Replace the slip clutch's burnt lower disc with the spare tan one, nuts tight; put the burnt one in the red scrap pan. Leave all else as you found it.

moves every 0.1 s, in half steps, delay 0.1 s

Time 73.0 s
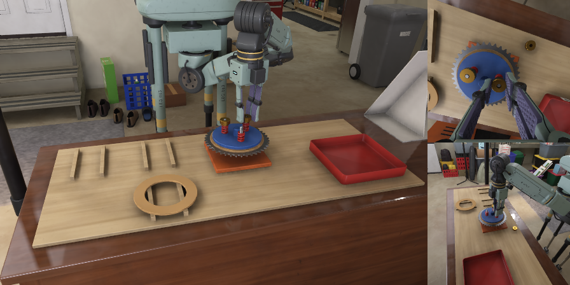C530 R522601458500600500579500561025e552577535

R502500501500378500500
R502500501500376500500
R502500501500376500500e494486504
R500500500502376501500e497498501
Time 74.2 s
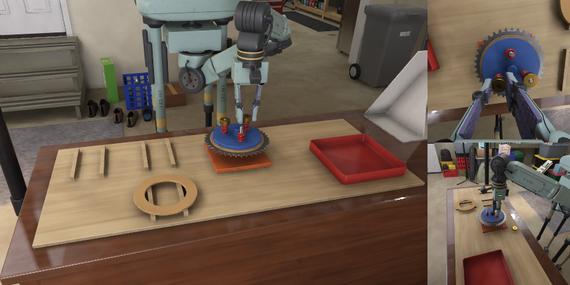C530 R522601458500600500402500480025e550569539

R499500502502376501500e501504496
R499500502500376500500e500500500
R499500502500378500500e501504496
R498500499500378500500
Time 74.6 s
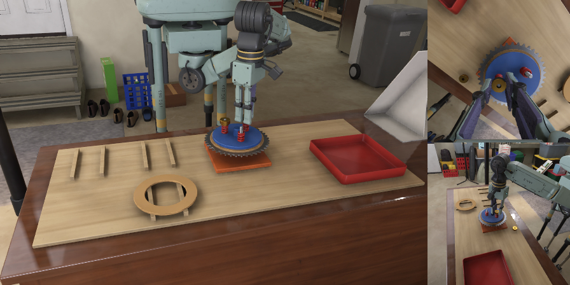C530 R522601458500600500454500411025e550570539

R498500499500374500500e500498500
R500500500500376500500e499496502
R500500500499384502510
R500500500500426500509
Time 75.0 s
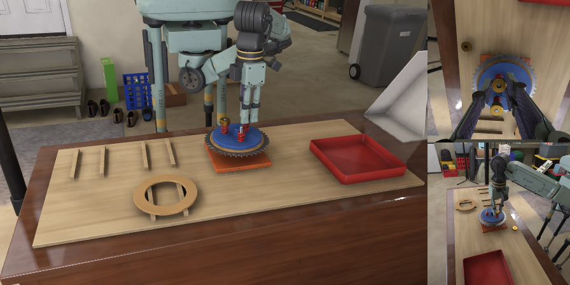C530 R522601459500600500541500409025e550569539

R500500500500472500500
hold
R500500500500508500500
R500500500500550500500
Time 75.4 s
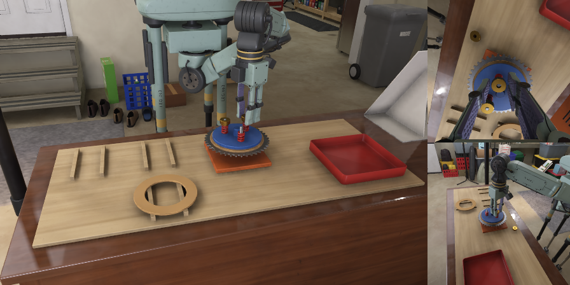C530 R522601459500600500560500420034e549567541

R500500500500596500500
R500500500500618500500
R500500500500624500500
R500500500500624500500e509538478
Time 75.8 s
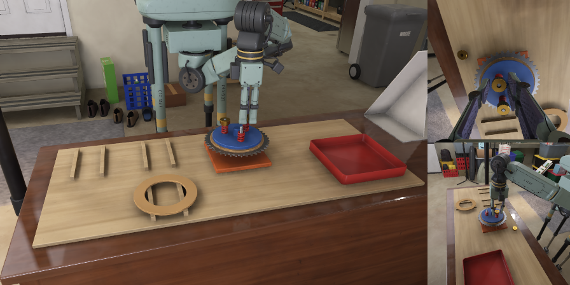C530 R522601459500600500496500400034e551571538

R500500500500622500500
R500502500501622498500
R500500500501624498500e502510494
R498500499500624500500
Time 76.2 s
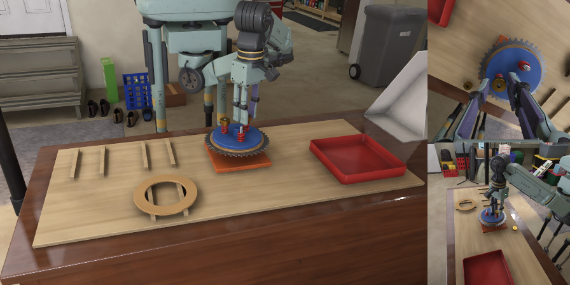C530 R522601459500600500419500441034e553578534

R500500500500622500500e499496502
R500502500500622500500
R500498500500624500500e499494504
R500500500500624500500e499498502
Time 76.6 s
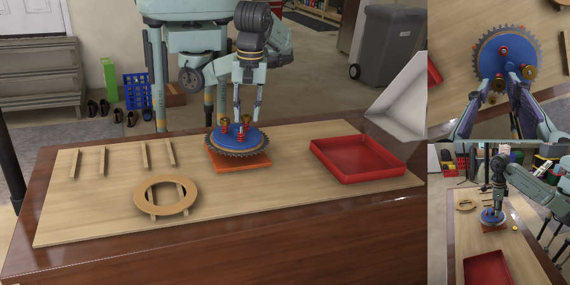C530 R522601459500600500404500527034e553579534

R500500500500622500500e500502500
R500500500500624500500e500502500
R501500498500624500500e499498502
R500500500500624500500e499496502
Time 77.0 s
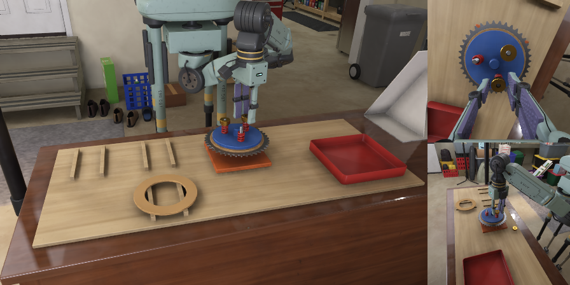C530 R522601459500600500460500591034e553579534

R500500500500626500500
R500500500500622500500e499498502
R500502500500622500500
R500498500500624500500e501508496
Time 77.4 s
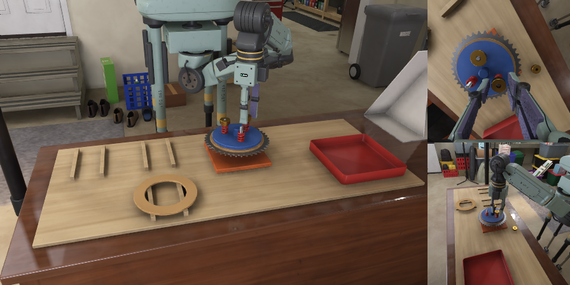C530 R522601459500600500547500588034e553579534

R500500500500624500500e502510494
R500500500500622500500e501502498
R500500500500616500482e500500500
R500500500500574500500
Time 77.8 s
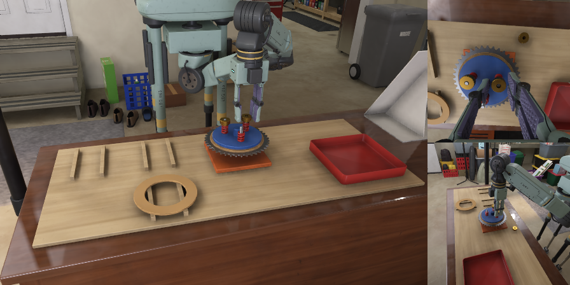C530 R522601459500600500600500509033e553580533

hold
hold
hold
hold
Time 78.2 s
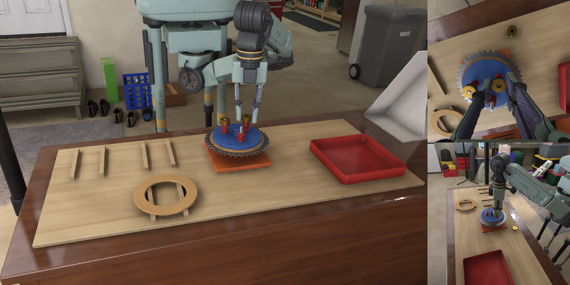C530 R522601459500600500600500497025e553581533

hold
hold
hold
hold
R500500500500452500500
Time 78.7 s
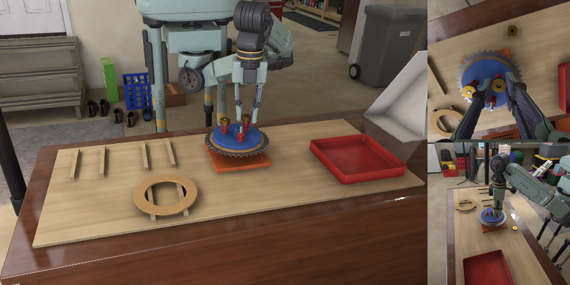C530 R522601459500600500600500497025e553581533

R500500500500402500500
R500500500500380500500
R500500500500376500500
R500500500500374500500e489462520
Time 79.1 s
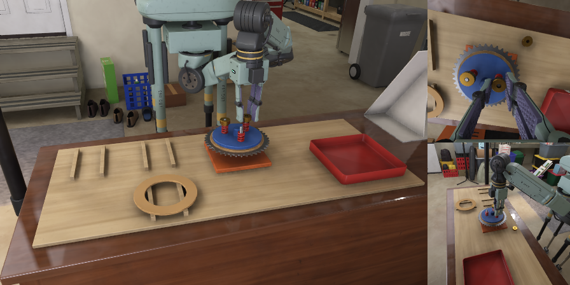C530 R522601459500600500587500550025e552577535

R500500500500376500500
R502500501500378500500e491474514
R502500501500376500500e496488507
R502500501500376500500e501502498
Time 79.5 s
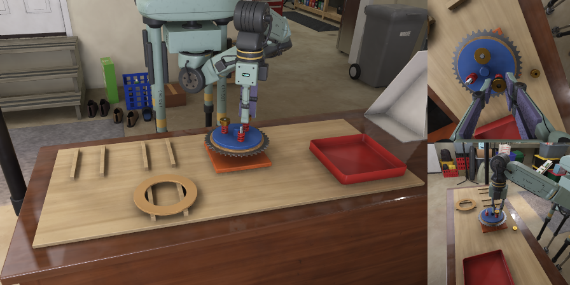C530 R522601458500600500514500599025e550570538

R500500500500376500500
R499500502500378500500e499498502
R499500502500374500500e501498503
R499500502499376502500e505506497
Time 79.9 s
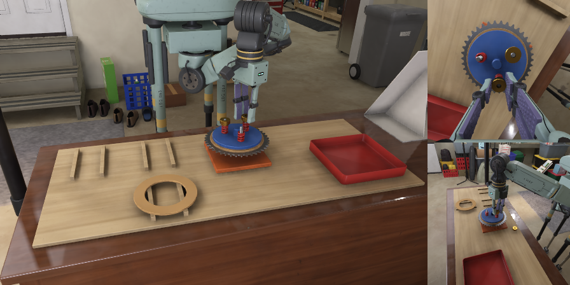C530 R522601458500600500431500573025e550569539

R499500502500376500500e502502501
R499500502500376500500e501504498
R499500502500378500500e503504499
R499500502499374502500e500500500
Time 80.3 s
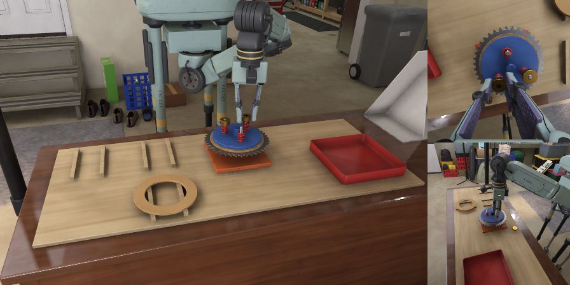C530 R522601458500600500400500492025e550570539

R499500502500376500500e500500500
R499500502500378500500e497496501
R499500502499378502500e503502499
R500500500499376502500e500500500
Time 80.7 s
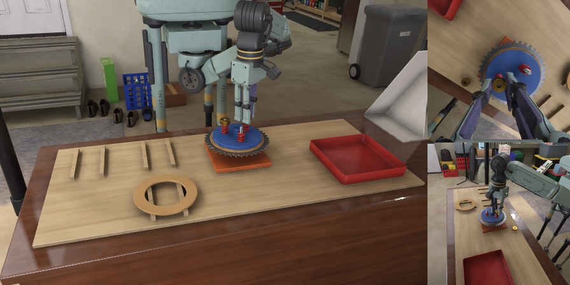C530 R522601458500600500445500417025e550570539

R500500500500378500500e501502498
R500500500502376501500
R498500499500386500500
R500496500500428500500e491482508
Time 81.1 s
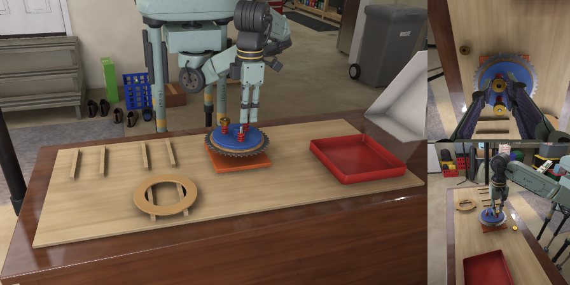C530 R522601459500600500532500405025e550569539

R500492500500470500500
hold
hold
hold
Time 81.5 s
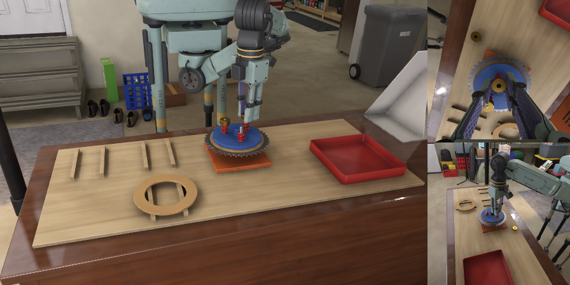C530 R522600458500600500561500420025e548566540

R500488500
R502476501500504500500
R512470502500526500500
R527474502500554500500
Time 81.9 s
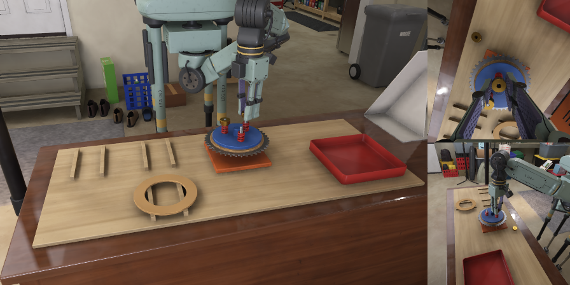C530 R522597458500600500559500420025e548565540

R549488503500582500500
R565504506500600500500
R573516507500608500500
R575526507500614500500
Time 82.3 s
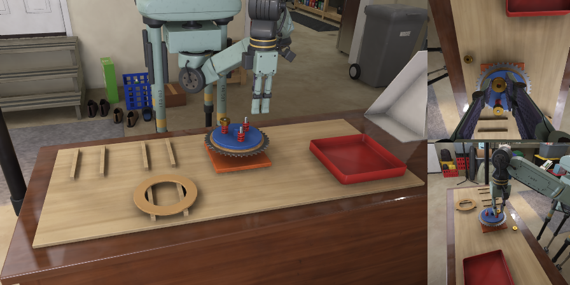C530 R531594459500600500511500401025e551569540

R570538506501612498500
R559548504501612498500
R547560505500614500500e527536519
R537568503500614500500e526532525
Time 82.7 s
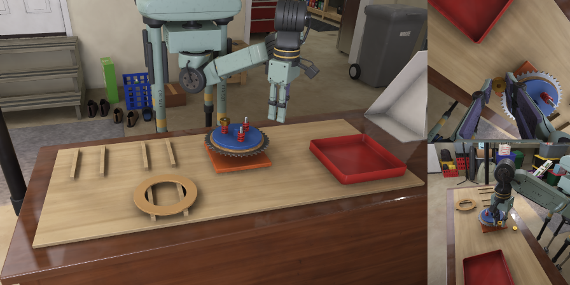C530 R546602461500600500434500425025e557579542

R524572504498612499500e522526522
R515572500498604499500e522532517
R508564501500580500500e517532512
R502548501500550500500e511518510
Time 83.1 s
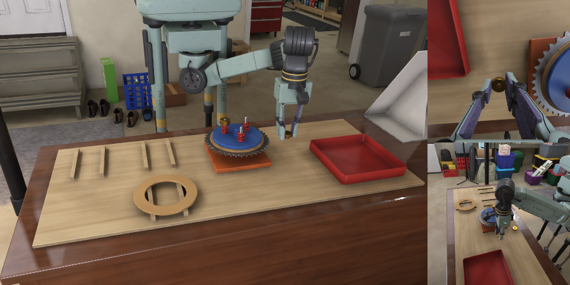C530 R552617461500600500400500495025e562586546

R500530500500524500500e504502508
R500516500e499492508
Re498492506
R500502500500500500500
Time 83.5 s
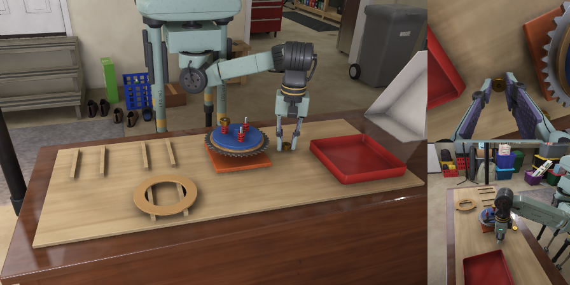C530 R552625461500600500402500518025e563587548

hold
hold
R500500500500500500510
R500500500500500500509
